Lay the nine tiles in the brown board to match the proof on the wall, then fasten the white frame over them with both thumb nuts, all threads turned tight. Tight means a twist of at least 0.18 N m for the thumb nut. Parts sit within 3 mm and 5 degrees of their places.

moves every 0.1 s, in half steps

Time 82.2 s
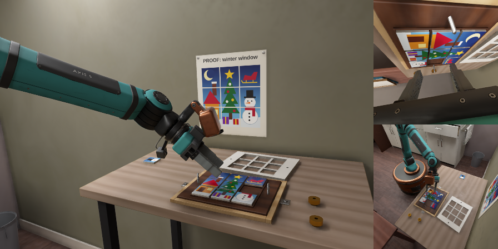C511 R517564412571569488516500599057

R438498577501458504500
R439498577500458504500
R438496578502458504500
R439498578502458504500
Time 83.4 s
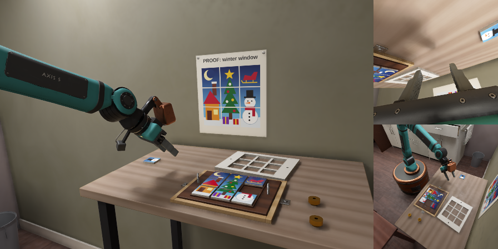C511 R483564456554574540440501580057

R437498577500458503500
R436498577502458501500
R437496575501458501500
R442502570503462500500
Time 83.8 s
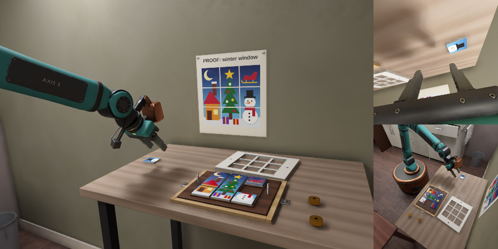C511 R471564471541574553420501561057

R449508562503468500500
R462522547502476499500
R473530533502482499500
R485528515
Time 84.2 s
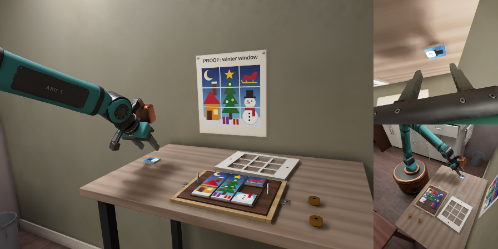C511 R463568481532573560411501546057

R493520504
hold
hold
hold
hold
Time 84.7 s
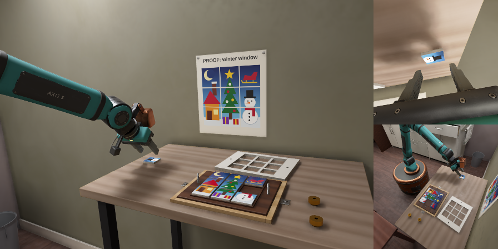C511 R463571482531573561410500545057

R497498499
R500504504
R504516513
R510524520
R509526518
